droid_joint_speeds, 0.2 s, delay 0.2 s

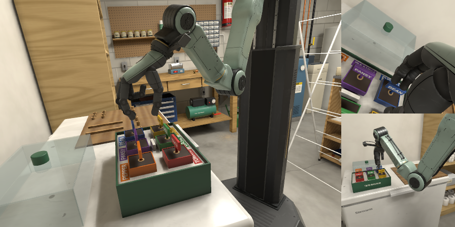R joints -2 19 115 -21 -101 26, 632 -37 148, 0 1 -100, 83 -56 0, 43, tips 19 25 148, 31 87 150, 9 87 150, -14 49 80. Torso joints 678. Base. Camera 915 393 297, -63 -71 -30, -73 68 -8

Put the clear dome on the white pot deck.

[0.12, 0.47, -0.84, 0.13, 0.40, -0.07, 0.62, 0.000, 0.000, 0.000, 0.000, 0.000, 0.000, 0.000, 0.000, 0.000, 0.000, 0.000, 0.000, 0.000, 0.000, 0.000, 0.00]
